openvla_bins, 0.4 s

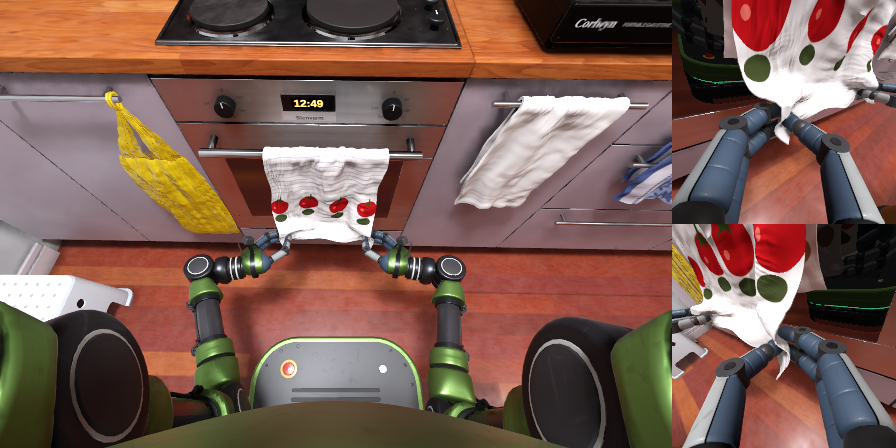R 90 39 838, -62 -52 59, 79 -41 46, 0, tips 0 -5 145, 12 2 147, -12 2 147. L -145 39 839, 63 -52 58, 78 42 -46, 0, tips 0 4 145, 12 -4 147, -12 -4 146. Base. Head 0 60. Camera 1179, 0 -50 -87

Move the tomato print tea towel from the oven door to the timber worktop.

133 128 94 79 128 128 0 128 128 128 128 128 128 128 128 128 131 128 94 79 126 127 0 128 128 128 128 128 128 128 128 128 128 128 128 128 128
